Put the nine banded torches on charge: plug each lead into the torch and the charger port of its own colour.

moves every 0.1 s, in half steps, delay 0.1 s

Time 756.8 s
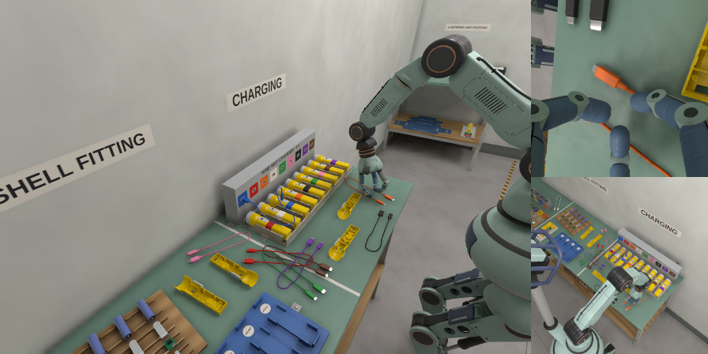C532 R603660471524591466448542574020t500483632i517510647m485509633e624534455

R525498514489500493500t500500501i517510494m500500499
R529498517487500491500t500499500i508504486m499500500
R531498515487500489500
R525500510489500491500i494496493
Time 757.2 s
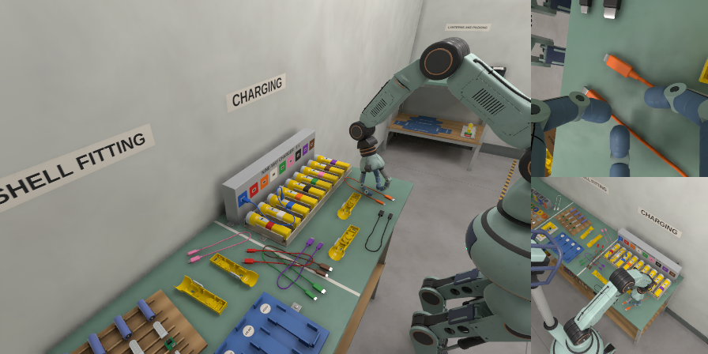C532 R607660473528587459450549571028t500483633i529517640m486508632e625537458

R517500508492500495500i492495498
R510500505496500498500i489494499
Rt500503499i497498498m504498498
Rt500507497i494497495m509495495
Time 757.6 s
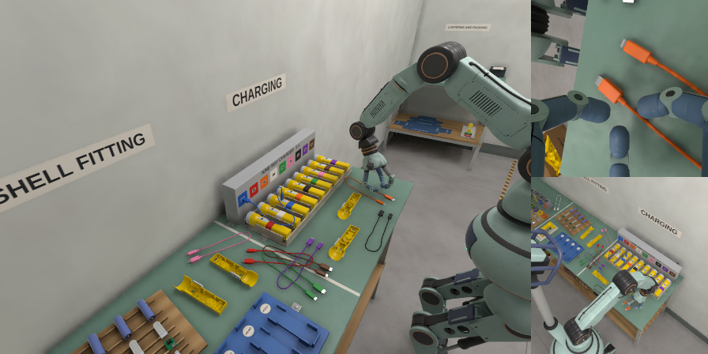C532 R611660475532583454452556568023t500482632i520512633m485508632e625540461

Rt500499500i498499500m501500500
R500500498t500501499i493496498m503498498
R502504496500490500500t500497502i498499503m495503503
R505508492500480500500
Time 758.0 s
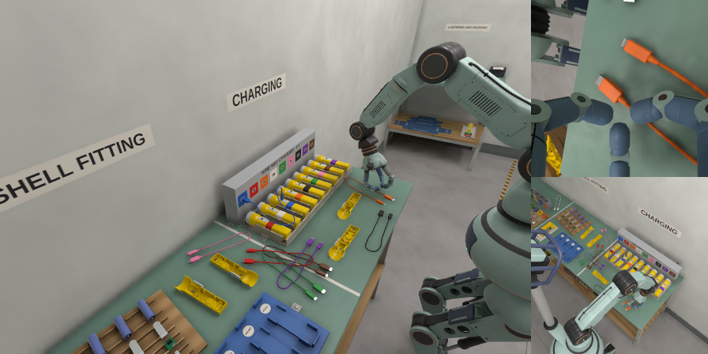C532 R611660475532583454452556568014t500485631i515509631m490506630e625540461

R507512489502472500500
R509516487502468500500m498501501
R507518489500478500500
R505520492500490500500
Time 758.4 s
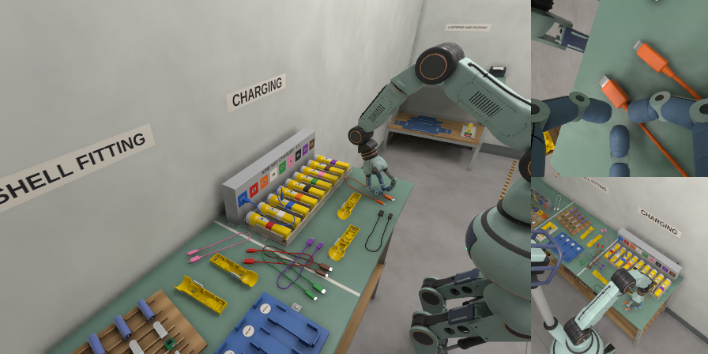C532 R613662473540583462439555557017t500484632i515509633m486508633e623540459

R504520496
R502514500500498500500
R500508500
hold
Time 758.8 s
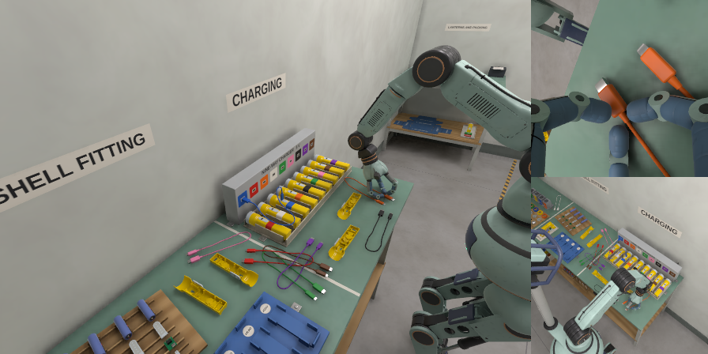C532 R614666472542583464437555554016t500483633i515507633m486507632e621542459

Ri500502500
Rm499503501
Rt500505500i496500501m504500501
hold
Rt500505500i496499500m505499500
Rt500505500i495499500m505499500
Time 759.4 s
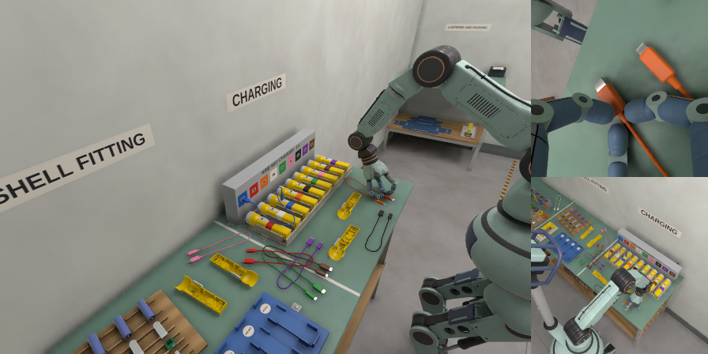C532 R614666472542584464436555554010t500488633i512505633m488505633e621542459

Rt500504500i495499500m505499500
Rt500500499i498501499m502501499
Rt500503498i495498496m505498496
Ri493498496m506498496
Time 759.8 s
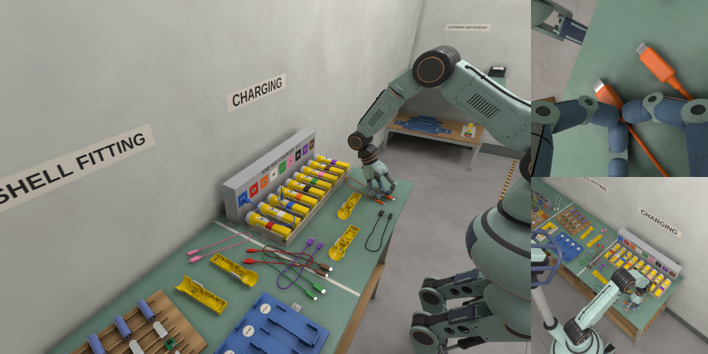C532 R614666472542583464436555554006t500490632i511505633m490504633e621542459

Rt500504499i494498497
Rm505498497
Rt500503499i494498497m506498496
Rt500503498i493498496m507497495
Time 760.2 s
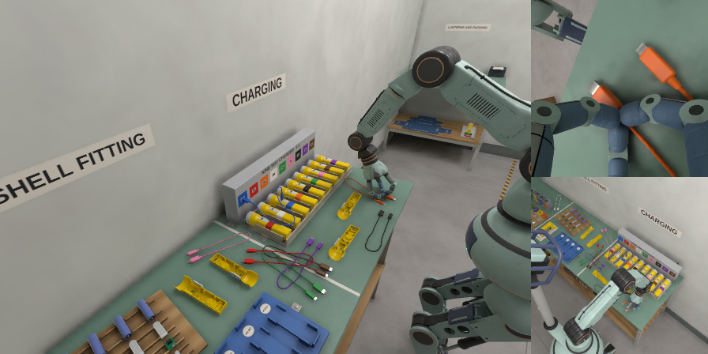C532 R614666472542583464436555554002t500492631i509504632m491504632e621542459

hold
Rt500504498i492497495m509496494
R502498498i491497494
R502492498t500505497i491496493m510496493
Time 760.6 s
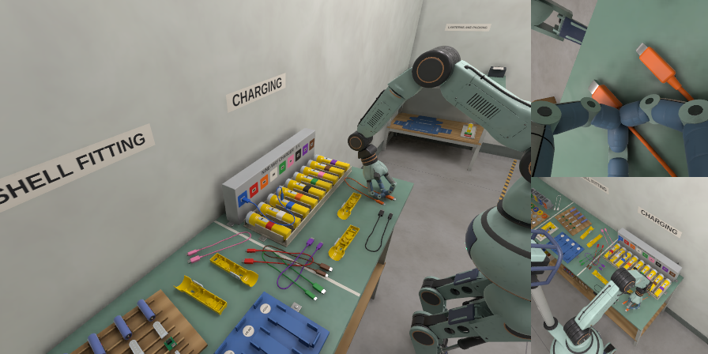C532 R614666472542583464436555554001t500493630i509503632m491503632e621542459

R500484500t500505497i490495493m511495492
R500478500t500506496i490495492
R500474500i489494492m512494491
R500472500
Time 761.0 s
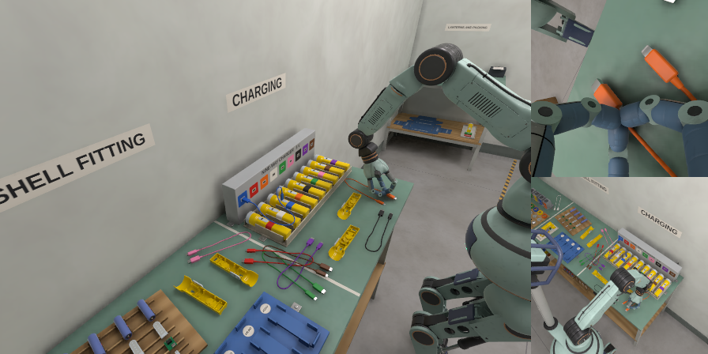C532 R614662472542583464437555554000t500493630i508504632m492504632e623539458

R500474500t500508495i488493490m513493489
R500480500
R500488500t500505497i491496493m510495492
hold
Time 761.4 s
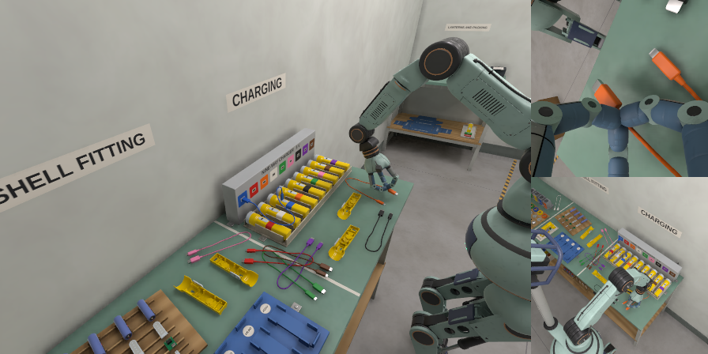C532 R614658472542583464437555554000t500494631i508504632m492504632e624536456

hold
hold
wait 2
R500496500502498502500
R500478500505492507500
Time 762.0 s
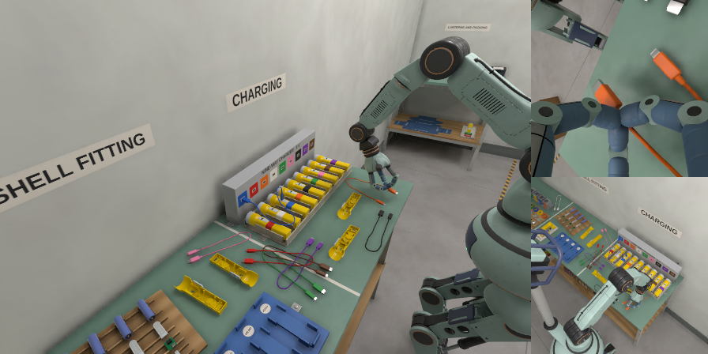C532 R614657472542583464437556554000t500494631i508504632m492503632e624536456

R500454500509486511500
R500430500512476517500
R502414502514464523500
R502402502514454525500
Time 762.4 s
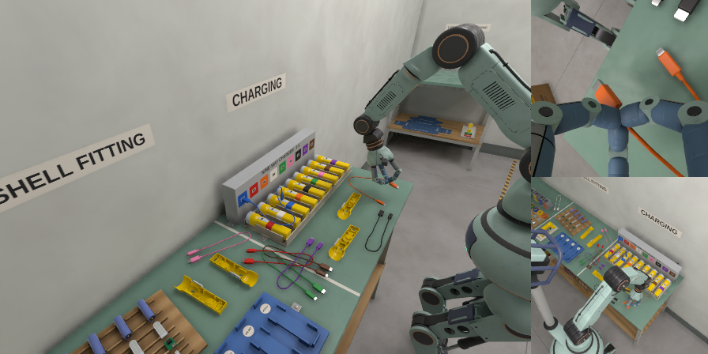C532 R614648472538589474426546550000t500494631i508504632m492503632e629525449

R502396502512446523500
R500396502506440521500
R500400502502440516500
R500402504501438510500t500506496i490494492m511495491
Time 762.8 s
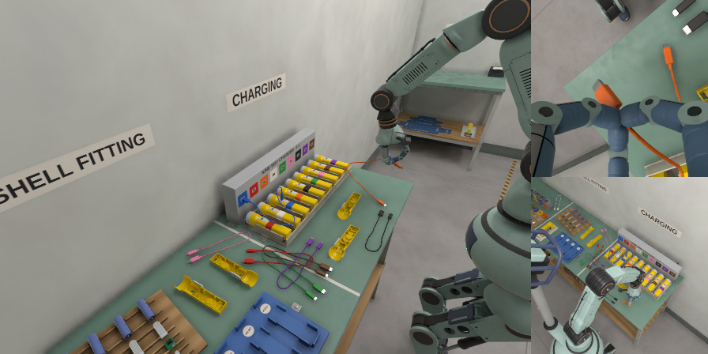C532 R614626473526596495405527518000t500494631i508504632m492503632e644507433

R500404504499438506500t500507496i489494491m513494490
R500404504500438502500t500508495i487493490m514493489
R500404504500438496500
R498402502503438492500
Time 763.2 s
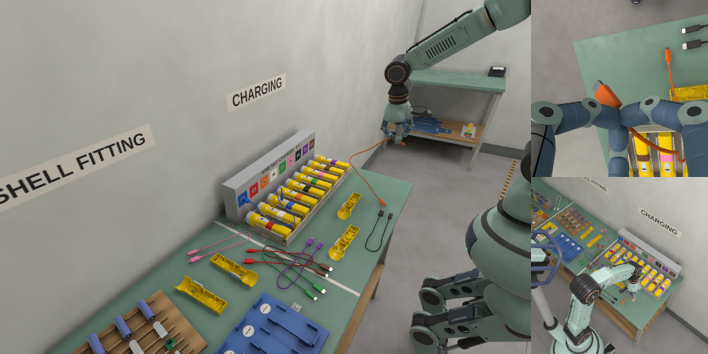C532 R614604474520598506406521472000t500494631i508504632m492504633e658500420

R496400502505438490500
R498398502509440487500
R498398502513444485500
R496402502515450487500
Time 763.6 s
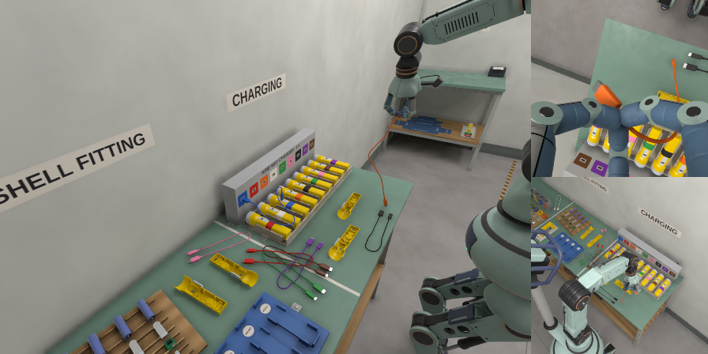C532 R613582475521596520431529434000t500494631i507504633m492504633e666497412

R498412502515460489500
R500430502513472489500
R498444500513480491500
R498460500509486495500
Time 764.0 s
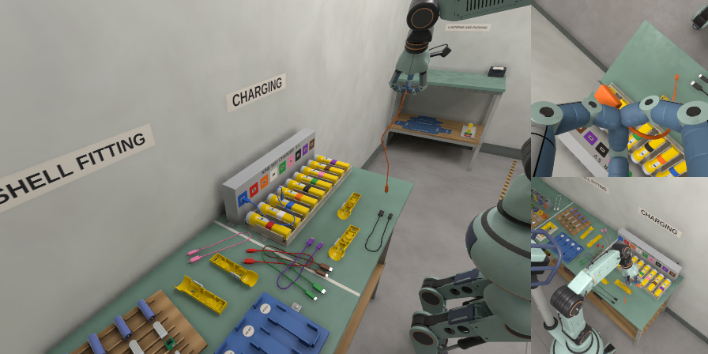C532 R613562476520591537457542420000t500494631i507504633m492504633e674496407

R500476500506492497500
R500488500
hold
hold
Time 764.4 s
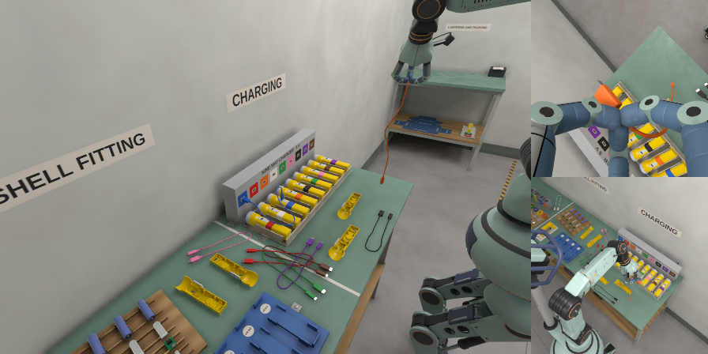C532 R613556476519588543464547419000t500494631i507504633m492504633e676495406

hold
hold
hold
hold
